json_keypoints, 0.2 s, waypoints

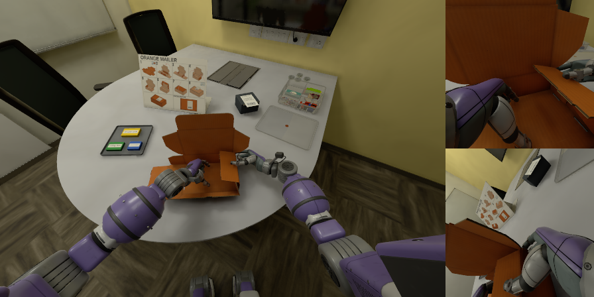R 495 -90 825, 4 100 -6, 92 -6 -38, 43, tips 20 8 125, 15 88 126, 6 43 66, -10 42 59. L 454 23 774, 1 -49 -87, -100 2 -2, 52, tips 10 -3 125, 15 -96 126, 6 -44 74, -10 -40 66. Base. Head -6 52. Camera 138 -8 1361, 61 -6 -79, -11 -99 0
{"right": {"points": [489.7, -209.8, 833.0, 465.5, -88.2, 837.2, 523.7, -92.1, 813.6], "thumb": [20.5, 7.8, 124.6], "index": [15.2, 88.1, 125.7], "middle": [6.1, 43.4, 66.3], "ring": [-10.1, 41.5, 58.8]}, "left": {"points": [453.8, 81.0, 879.1, 418.6, 23.4, 773.6, 490.4, 21.9, 775.0], "thumb": [9.8, -3.0, 124.9], "index": [14.9, -96.3, 125.8], "middle": [5.9, -43.6, 74.0], "ring": [-10.1, -40.2, 65.8]}, "base": [0.0, 0.0, 0.000], "head": [-0.105, 0.908]}

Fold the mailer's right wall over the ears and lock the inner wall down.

{"right": {"points": [488.4, -208.9, 832.1, 461.5, -87.0, 837.1, 526.3, -91.7, 811.0], "thumb": [16.4, 1.4, 124.6], "index": [15.2, 91.6, 125.7], "middle": [6.1, 42.9, 73.1], "ring": [-10.1, 40.1, 65.5]}, "left": {"points": [431.7, 70.9, 921.7, 395.7, 18.3, 811.1, 482.4, 15.7, 818.4], "thumb": [10.1, 9.2, 122.9], "index": [15.0, -105.3, 124.2], "middle": [6.0, -43.6, 73.4], "ring": [-10.0, -40.2, 65.4]}, "base": [0.1, 0.0, 0.000], "head": [-0.105, 0.906]}
